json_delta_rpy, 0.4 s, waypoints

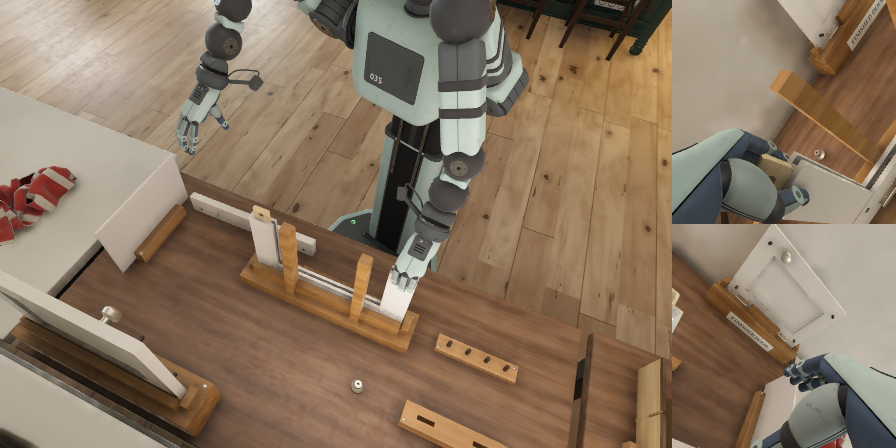R 492 -218 348, 0 0 -100, 100 0 0, 81, tips 13 -10 103, 18 89 104, 3 90 105, -11 90 102. L 443 279 248, 1 1 -100, -99 -14 -1, 13, tips 13 -25 104, 18 -52 105, 3 -50 105, -11 -49 102. Base. Camera 865 418 1007, -47 -35 -81, -64 77 4

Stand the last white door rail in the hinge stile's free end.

{"right": {"position": {"x": 2.9, "y": -2.8, "z": -1.6}, "rotation": {"roll": 0.0, "pitch": 0.0, "yaw": -1.2}, "thumb": {"thumb_x": 0.0, "thumb_y": 1.0, "thumb_z": 0.5}, "index": {"index_x": 0.0, "index_y": -1.0, "index_z": 0.5}, "middle": {"middle_x": 0.0, "middle_y": -1.0, "middle_z": 0.0}, "ring": {"ring_x": 0.0, "ring_y": -1.0, "ring_z": 0.0}}, "left": {"position": {"x": -0.1, "y": -0.1, "z": -1.8}, "rotation": {"roll": 0.1, "pitch": -0.1, "yaw": 0.0}, "grip": 0.00, "thumb": {"thumb_x": 0.4, "thumb_y": -36.5, "thumb_z": -20.0}, "index": {"index_x": -2.0, "index_y": 20.5, "index_z": -9.4}, "middle": {"middle_x": 1.1, "middle_y": 12.3, "middle_z": -5.7}, "ring": {"ring_x": 1.7, "ring_y": 8.3, "ring_z": -3.8}}, "base": {"forward": 0.1, "left": -0.1, "turn_left": 0.0}}
